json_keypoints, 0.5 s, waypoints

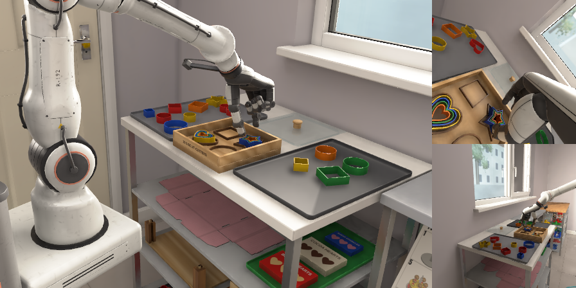R 589 -120 931, 6 -16 -98, 100 6 5, 34, tips 21 28 176, 21 105 178, 9 62 105, -14 57 94, -30 56 84. Base. Camera -435 -804 1391, 72 57 -39, 63 -78 3
{"arm": {"points": [581.5, -100.3, 1048.7, 561.4, -121.6, 929.2, 615.6, -118.1, 931.8], "thumb": [20.8, 27.8, 176.2], "index": [21.2, 105.3, 177.9], "middle": [9.0, 61.6, 105.0], "ring": [-13.9, 56.9, 93.7], "little": [-30.0, 55.8, 84.2]}, "base": [0.0, 0.0, 0.000]}

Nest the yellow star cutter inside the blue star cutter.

{"arm": {"points": [696.7, 34.0, 1051.7, 674.7, 18.0, 931.7, 728.4, 27.0, 933.0], "thumb": [21.0, 26.9, 176.2], "index": [20.9, 105.4, 177.8], "middle": [9.0, 61.6, 104.7], "ring": [-14.0, 57.3, 93.2], "little": [-29.7, 55.8, 84.3]}, "base": [-0.1, 0.1, 0.000]}
